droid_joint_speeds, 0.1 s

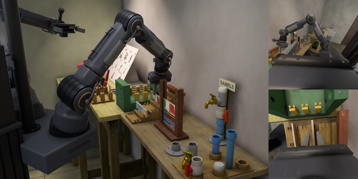R joints 4 39 -8 81 5 49 109, 579 -249 126, 19 29 -94, 83 -56 0, 22. L joints 14 8 11 101 59 100 76, 342 94 456, -27 -96 -7, -96 26 10, 110. Torso joints 507. Base. Camera -634 -981 592, 77 56 -30, 58 -81 -3

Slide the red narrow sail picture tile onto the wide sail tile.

[0.05, 0.09, 0.01, 0.05, 0.03, -0.14, -0.06, 0.80, 0.00, 0.00, 0.00, 0.00, 0.00, 0.00, 0.00, 0.00, 0.000, 0.000, 0.000, 0.00]
